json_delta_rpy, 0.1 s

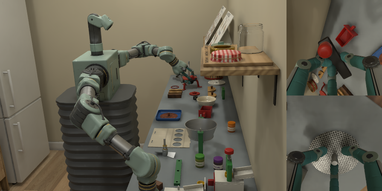R 335 -677 18, 0 0 -100, -100 8 0, 34, tips 0 -25 147, 22 12 147, -22 13 146. L 497 379 256, 59 23 -77, -42 -73 -54, 13, tips 0 22 146, 6 -9 141, -6 -9 141. Base. Camera 474 -1636 800, -13 94 -30, 99 12 -6

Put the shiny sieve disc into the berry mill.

{"left": {"grip": 0.14}}
